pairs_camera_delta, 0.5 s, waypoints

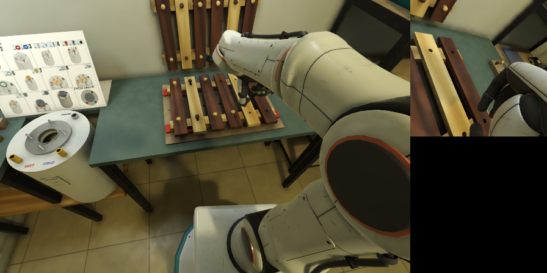R 179 -143 717, 12 62 78, 70 -61 37, 11, tips 24 44 154, 25 90 156, 9 62 105, -14 57 93, -31 56 85. Camera 603, 0 -58 -81

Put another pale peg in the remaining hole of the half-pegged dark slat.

position x=+172 y=-62 z=+61 rotation rx=+0.2 ry=+0.3 rz=-0.2 grip=-1 thumb thumb_x=+0 thumb_y=+0 thumb_z=+0 index index_x=+0 index_y=-1 index_z=+0 middle middle_x=+0 middle_y=+0 middle_z=+0 ring ring_x=+0 ring_y=+0 ring_z=+1 little little_x=+0 little_y=+0 little_z=+0
